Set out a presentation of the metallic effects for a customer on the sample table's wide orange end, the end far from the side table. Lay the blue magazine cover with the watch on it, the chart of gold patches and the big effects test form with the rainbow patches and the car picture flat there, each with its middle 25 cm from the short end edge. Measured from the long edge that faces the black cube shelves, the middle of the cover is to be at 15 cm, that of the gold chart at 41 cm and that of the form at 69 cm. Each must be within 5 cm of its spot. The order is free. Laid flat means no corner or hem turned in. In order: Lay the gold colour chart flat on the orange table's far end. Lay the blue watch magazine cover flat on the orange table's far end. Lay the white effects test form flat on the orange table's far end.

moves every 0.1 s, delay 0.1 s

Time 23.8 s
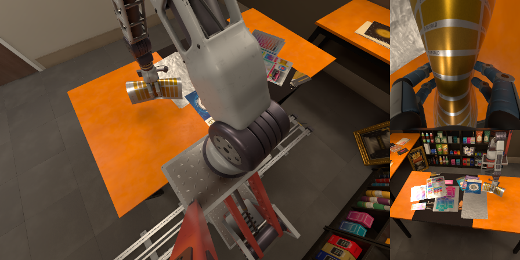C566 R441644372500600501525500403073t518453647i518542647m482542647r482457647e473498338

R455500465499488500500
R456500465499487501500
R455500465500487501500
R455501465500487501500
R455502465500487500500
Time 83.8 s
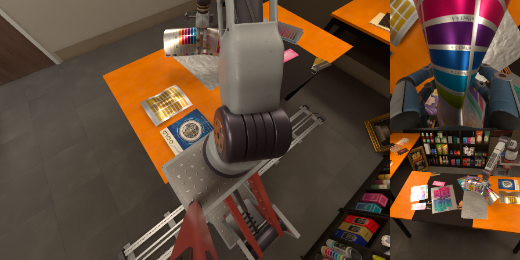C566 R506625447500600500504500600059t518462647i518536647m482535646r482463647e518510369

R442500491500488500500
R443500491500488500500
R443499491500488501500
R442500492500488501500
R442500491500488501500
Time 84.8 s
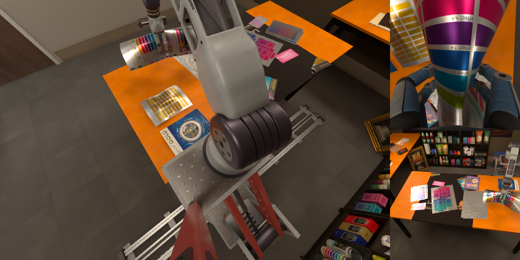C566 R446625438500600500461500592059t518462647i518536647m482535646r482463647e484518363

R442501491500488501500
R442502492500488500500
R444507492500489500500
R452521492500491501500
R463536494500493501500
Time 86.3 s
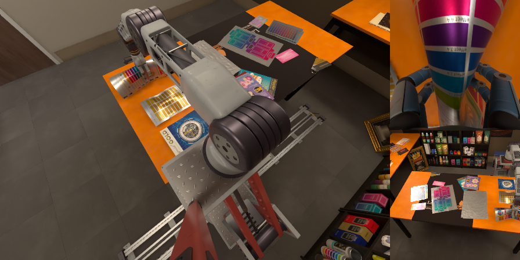C566 R412669432500600500441500581059t518462647i518536647m482535646r482463647e464565364

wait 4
R501501500
hold
hold
hold
R501500500
R501499500t500494501i500506501m500507502r500495501
Rt500482502i500520502m500521503r500481502
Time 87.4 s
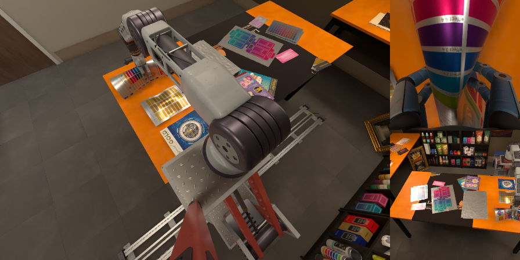C566 R413670432500600500441500581059t518461647i518536647m482535646r482463647e464566364

R500498500t500474500i500530500m500531500r500471500
R500497500t500478499i500527498m500528498r500473498
R499496500t500482497i500520496m500521496r500480496
Rt500492499i500508499m500509498r500492498
Ri500501500m500501500r500499500
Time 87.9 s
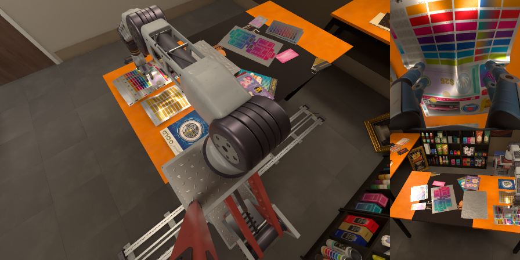C566 R413668432500600500441500581126t518430646i518571646m482571646r482429646e464565364

Rt500502501i500497501m500497501r500503501
Rt500503500
Rt500502500i500498500
R500499500m500499500
R500496500
R500491500
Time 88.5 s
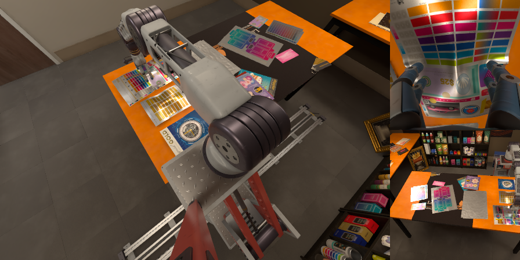C566 R412668432500600500441500581122t518431647i518569647m482569647r482431647e464565364

R500479500
R502468500
R509458500500502500500
R519457499500505500500
R535470497500510500500
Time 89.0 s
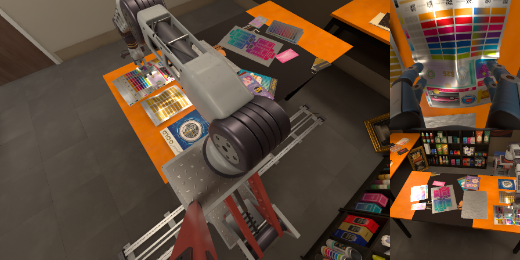C566 R414657432500600500442500581122t518431647i518569646m482569647r482431647e465553364

R550487496500514500500
R559499495499516500500
R561499496499516500500
R560500496499516499500
R560499496500517499500
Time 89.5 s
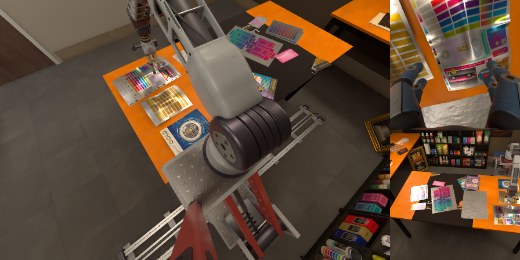C566 R437649431499600500461500592122t518431647i518569646m482569647r482431647e477530365

R559500496500517499500
R560500496500516500500
R559500496500516500500
R560500496500516500500
R559500496500516499500
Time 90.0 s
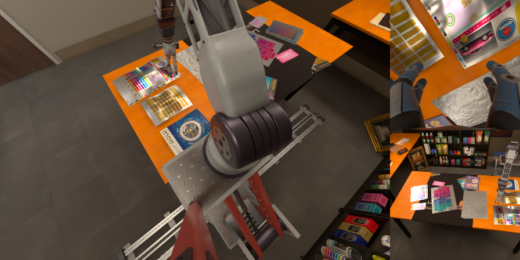C566 R470649429499600500492499600122t518431647i518569646m482569647r482431647e496517367

R560500496499516499500
R559499496500517500500
R559500496500517500500
R559500495500516499500
R559500495499516499500
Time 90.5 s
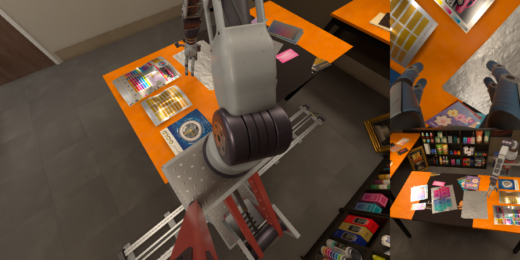C566 R497649427499600501518500598122t518431647i518569646m482569647r482431647e509512368

R560500496500516500500
R559500497500517500500
R559500496500517500500
R559500496500516499500
R560500496500516499500
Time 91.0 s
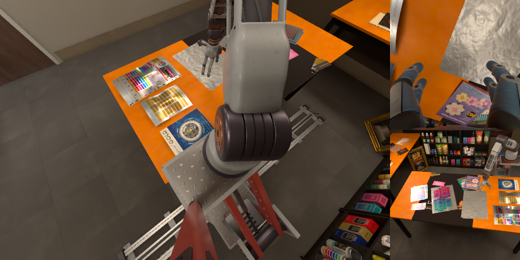C566 R527649425499600500545500589122t518431647i518569646m482569647r482431647e527510369

R559501496500516499500
R559500496500516500500
R559500496500516500500
R560500496500517500500
R559501496499516499500
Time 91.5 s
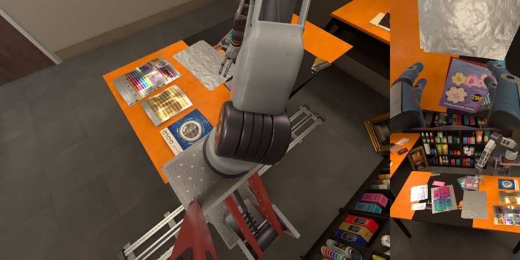C566 R556649423499600500568500574122t518431647i518569646m482569647r482431647e545510368

R556503496500515499500
R550508498500514499500
R534519498500510500500
R516527499
R504521499
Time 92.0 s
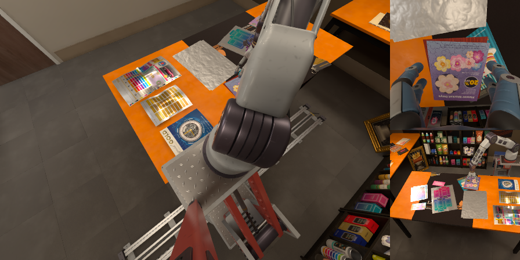C566 R582652422500600500584500555122t518431647i518569646m482569647r482431647e561515367

hold
hold
hold
hold
B500498500
B500492500
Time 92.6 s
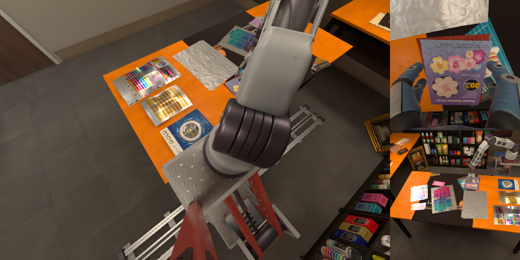C566 R583658422500600500584500554122t518431647i518569646m482569647r482431647e562519368

B500483500
B500473500
B500465500
R500500500500501500500 B500457500
B500449500
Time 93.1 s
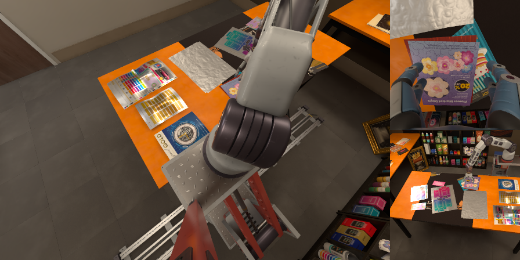C566 R583657422500600500584500554122t518431647i518569646m482569647r482431647e562519368

B500442500
B500436500
B500432500
B500428500
B500426500
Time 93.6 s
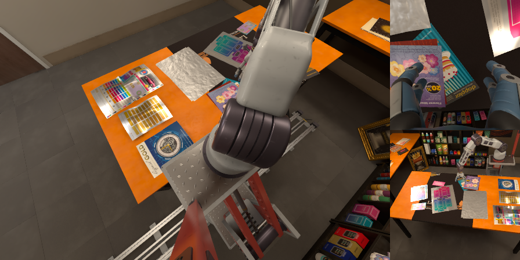C566 R583657422500600500584500554122t518431647i518569646m482569647r482431647e562519368

B500424500
B500423500
B499424500
B499426500
R500500500 B500429500
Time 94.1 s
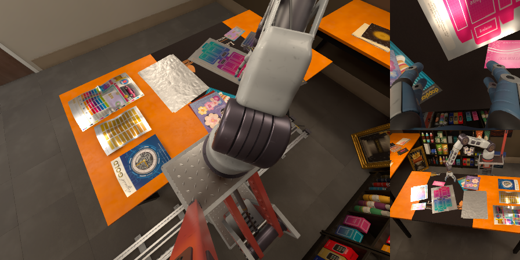C566 R583658422500600500584500554122t518431647i518569646m482569647r482431647e559519366

B501432500
B500438500
B499444500
B500451500
B500458500
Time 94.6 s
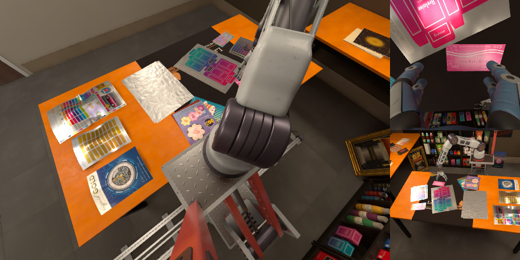C566 R583658422500600500584500554122t518431647i518569646m482569647r482431647e560519367

B500467500
B500476500
B500485500
hold
R500500500
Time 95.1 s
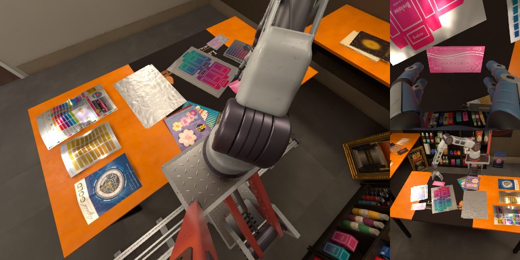C566 R583658422500600500584500554122t518431647i518569646m482569647r482431647e562519368

hold
hold
hold
R501513500
R502527499500501500500
R503536499
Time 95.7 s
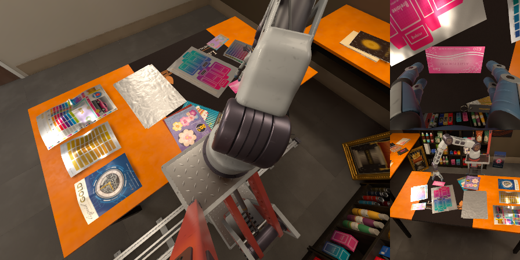C566 R583663422500600500585500553122t518431647i518569646m482569647r482431647e563523370

R502535499500501500500
R501532499
R500528500
R500521500
R500516500
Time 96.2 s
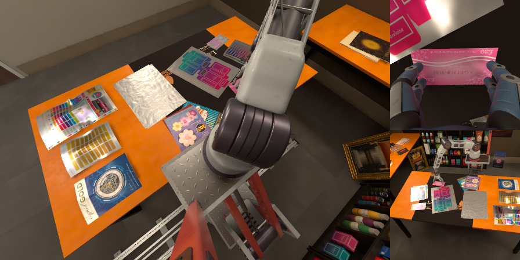C566 R584678421500600500585500552122t518431647i518569646m482569647r482431647e565535374

R500509500
hold
Rr500501500
Rt500501500
Ri500501500m500501500
R499503498
R496503494r500502500
R494502490500499500500
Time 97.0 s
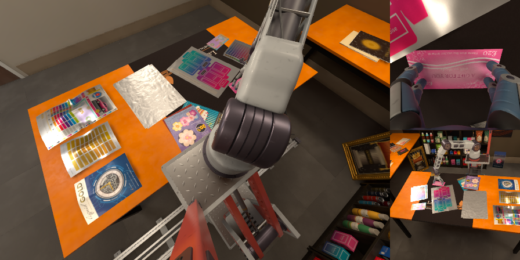C566 R584679421500600500585500552122t518431646i518570646m482570647r482431646e565535374

R492502486
R491502484500498500500r500500501
R490502483500498500500
R489502482500498500500m500499500
R489502481500498500500
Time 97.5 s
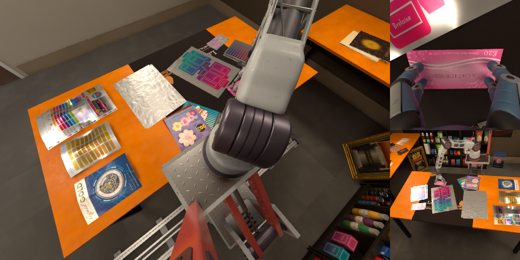C566 R579679414500600500584500555122t518432647i518570646m482570647r482432647e564532374

R489502480500498499500t500499500
R488502479500498499500i500499500m500499500
R488502479500498500500
R488502479500498500500
R489502480500497500500
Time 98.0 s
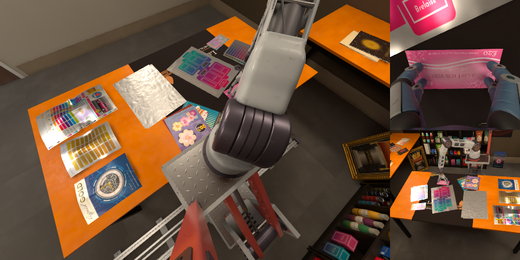C566 R575679405499600500582500557122t518431647i518569646m482569646r482431647e562528373

R489502481
R490502482500498499500
R490502484500498499500r500500499
R491502486i500499501m500499501
R492502487500499500500
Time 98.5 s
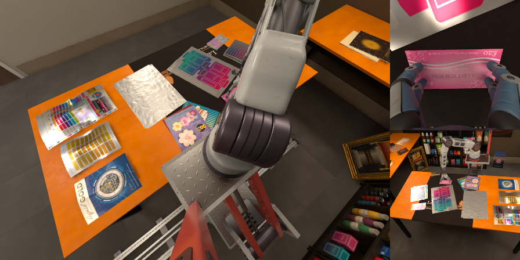C566 R570679397500600500580500560122t518431647i518569646m482569646r482431646e561525372

R494501490
R497499494
R499498498
Rm500499500r500500501
hold
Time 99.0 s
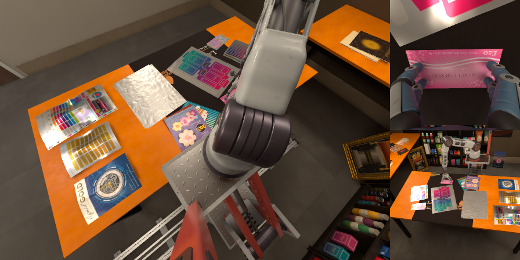C566 R568679394500600500579500561122t518431647i518569647m482568647r482431647e560524372

hold
Rm500501500
R500500499
R499500499
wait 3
R500487500
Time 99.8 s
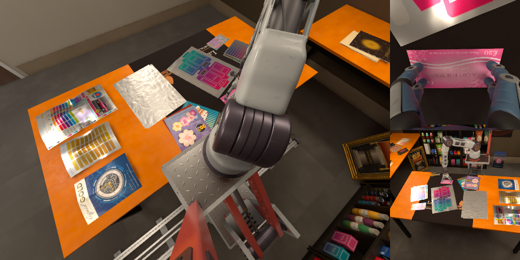C566 R568679394500600500579500561122t518431647i518569647m482569647r482431647e559524372

R498475502
R491466512500499500500
R481469523
R471479535500498500500
R465491543500498500500
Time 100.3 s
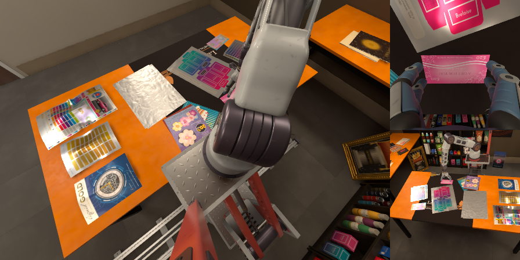C566 R561665402500600500579500562122t518431647i518569647m482569647r482431647e552514369

R462499547500497500500
R461500547
R461500547500498500500
R461500547500498501500
R462500547500497501500
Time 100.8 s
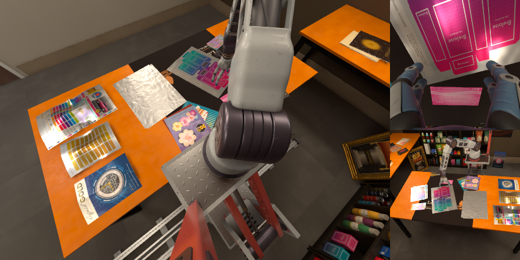C566 R542665425500600499576500565122t518431647i518569647m482569647r482431647e536521375

R462501547
R461501548501497500500
R462501547
R463506545501498500500
R467513540500498500500
